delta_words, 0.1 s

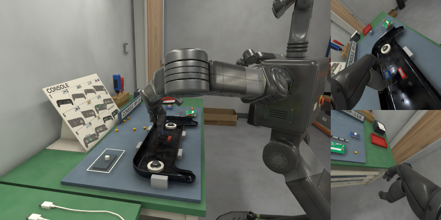R 417 261 1258, -1 100 1, -71 -1 71, 40, tips 15 19 124, 24 74 125, 6 74 125, -10 40 66, -22 39 59. L -18 368 793, -1 100 0, -16 0 -99, 13, tips 15 -28 124, 15 -67 125, 6 -45 62, -10 -43 56, -22 -41 51. Base. Camera 428, 0 32 95, 100 -1 0

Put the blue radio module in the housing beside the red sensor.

R right 0 close 1t500501500i500500500m500500500r500500500l501500499 L right 1 down 10 tipaway 0 close 13t503475491i504524491m500500500r500500500l500500500 B500500500
